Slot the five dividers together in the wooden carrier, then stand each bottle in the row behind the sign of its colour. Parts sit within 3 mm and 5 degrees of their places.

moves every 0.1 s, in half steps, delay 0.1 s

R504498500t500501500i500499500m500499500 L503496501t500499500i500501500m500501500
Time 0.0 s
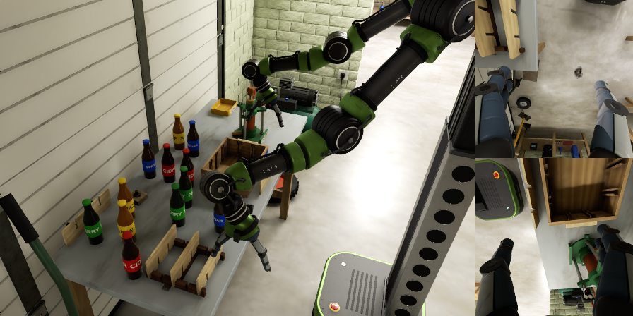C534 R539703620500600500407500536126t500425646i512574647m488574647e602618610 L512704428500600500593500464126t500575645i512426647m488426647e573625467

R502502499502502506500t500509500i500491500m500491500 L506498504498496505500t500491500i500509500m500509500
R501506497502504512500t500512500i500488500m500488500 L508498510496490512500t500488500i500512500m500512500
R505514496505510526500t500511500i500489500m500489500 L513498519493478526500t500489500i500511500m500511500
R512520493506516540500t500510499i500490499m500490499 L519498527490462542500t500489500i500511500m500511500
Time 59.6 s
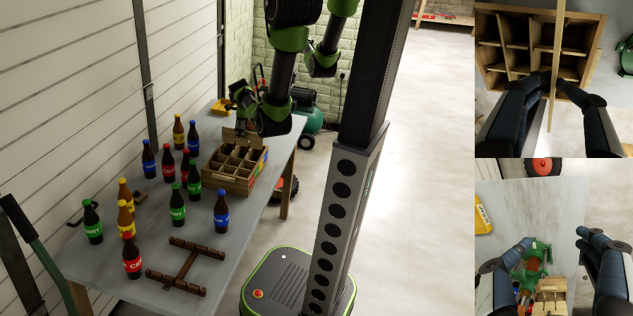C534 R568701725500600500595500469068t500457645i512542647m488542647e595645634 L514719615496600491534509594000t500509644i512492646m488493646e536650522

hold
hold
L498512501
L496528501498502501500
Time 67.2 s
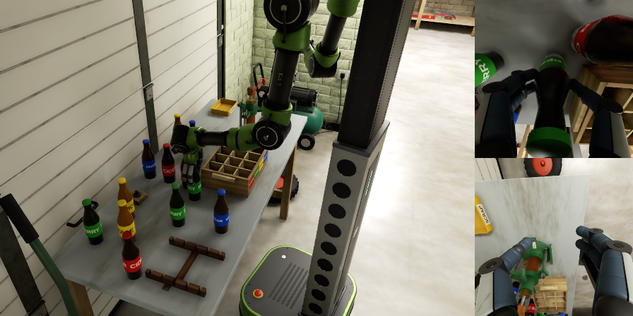C534 R568701725500600500595500469068t500457645i512542647m488542647e595645634 L466733558500600500535500594046t500531645i512468646m488468647e536651509

L545376500
L576374504
L609386511
L629404520
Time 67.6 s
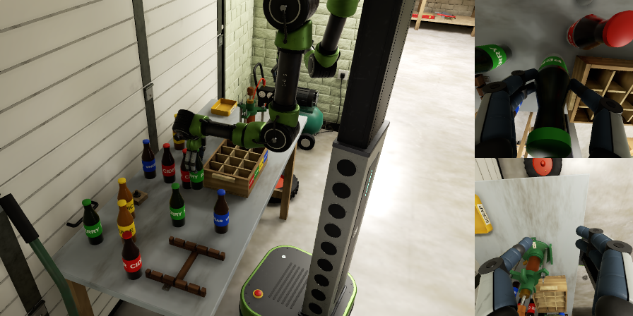C534 R568701725500600500595500469068t500457645i512542647m488542647e595645634 L473716558500600500535500594046t500531645i512468646m488468647e547651504

L644430536
L647452552
L644476570
L638492583
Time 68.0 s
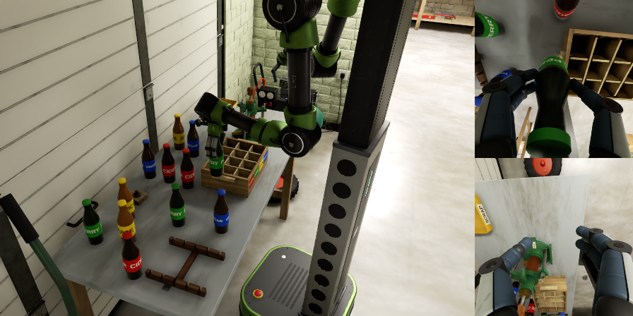C534 R568701725500600500595500469068t500457645i512542647m488542647e595645634 L494705564499600499535501594046t500531645i512468646m488468647e557649493

L625506596502502499500
L614512600
L592518592
L570522574502500499500
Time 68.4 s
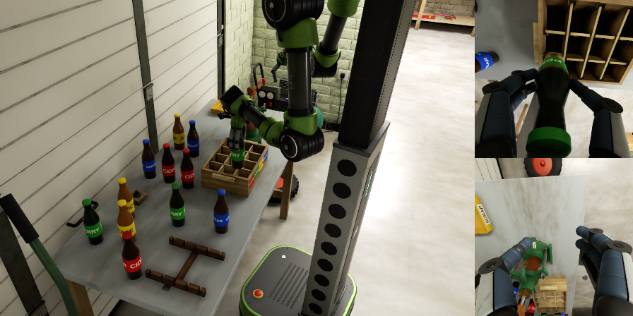C534 R568701725500600500595500469068t500457645i512542647m488542647e595645634 L514706579499600499536501593046t500531645i512468646m488468647e551649489

L543518548
hold
hold
L503498501
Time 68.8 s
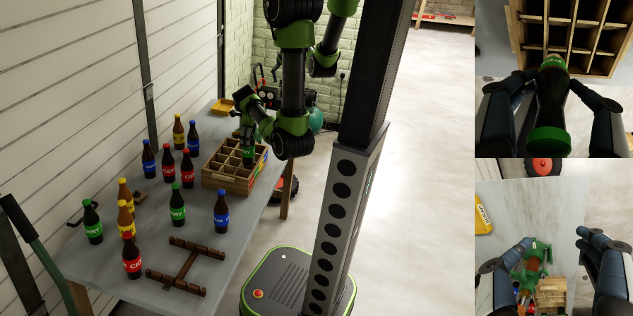C534 R568701726500600500595500469068t500457645i512542647m488542647e595645634 L521709586499600499536501593046t500531645i512468646m488468647e548649490

hold
hold
L501506502
L501522502498500501500
